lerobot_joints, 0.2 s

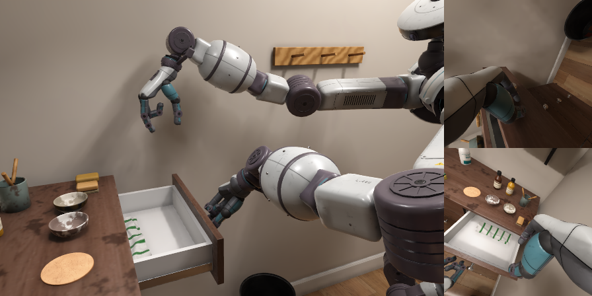R joints 116 -22 -23 37 29 -93 -3, 894 277 1049, -20 -7 -98, 72 66 -20, 38, tips 21 18 153, 21 98 155, 9 54 92. L joints 96 72 -80 123 31 -54 -4, 709 358 783, 47 54 -70, -58 78 21, 6, tips 26 -41 152, 24 -78 155, 9 -55 93. Torso joints 332. Camera 362 1091 1275, 36 -88 -31, -92 -38 -1
{"right_j1.pos": 116.0, "right_j2.pos": -21.6, "right_j3.pos": -22.9, "right_j4.pos": 37.1, "right_j5.pos": 29.4, "right_j6.pos": -92.6, "right_j7.pos": -3.4, "right_grip.pos": 32, "right_thumb_x.pos": 21.0, "right_thumb_y.pos": 17.8, "right_thumb_z.pos": 153.1, "right_index_x.pos": 21.2, "right_index_y.pos": 98.3, "right_index_z.pos": 154.7, "right_middle_x.pos": 8.8, "right_middle_y.pos": 54.1, "right_middle_z.pos": 92.5, "left_j1.pos": 95.6, "left_j2.pos": 71.8, "left_j3.pos": -79.8, "left_j4.pos": 122.8, "left_j5.pos": 31.4, "left_j6.pos": -54.2, "left_j7.pos": -4.3, "left_grip.pos": 5, "left_thumb_x.pos": 26.1, "left_thumb_y.pos": -40.6, "left_thumb_z.pos": 152.3, "left_index_x.pos": 23.7, "left_index_y.pos": -78.3, "left_index_z.pos": 155.0, "left_middle_x.pos": 8.9, "left_middle_y.pos": -54.9, "left_middle_z.pos": 92.8, "t1.pos": 332.5}

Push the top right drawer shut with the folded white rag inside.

{"right_j1.pos": 116.1, "right_j2.pos": -21.7, "right_j3.pos": -22.9, "right_j4.pos": 36.8, "right_j5.pos": 29.4, "right_j6.pos": -92.5, "right_j7.pos": -3.4, "right_grip.pos": 32, "right_thumb_x.pos": 21.1, "right_thumb_y.pos": 17.8, "right_thumb_z.pos": 153.1, "right_index_x.pos": 21.2, "right_index_y.pos": 97.4, "right_index_z.pos": 155.0, "right_middle_x.pos": 8.8, "right_middle_y.pos": 54.5, "right_middle_z.pos": 92.2, "left_j1.pos": 96.5, "left_j2.pos": 71.7, "left_j3.pos": -79.7, "left_j4.pos": 115.8, "left_j5.pos": 32.3, "left_j6.pos": -49.2, "left_j7.pos": -9.3, "left_grip.pos": 10, "left_thumb_x.pos": 11.1, "left_thumb_y.pos": -33.6, "left_thumb_z.pos": 153.3, "left_index_x.pos": 23.9, "left_index_y.pos": -77.9, "left_index_z.pos": 155.5, "left_middle_x.pos": 8.9, "left_middle_y.pos": -54.9, "left_middle_z.pos": 92.9, "t1.pos": 333.0}
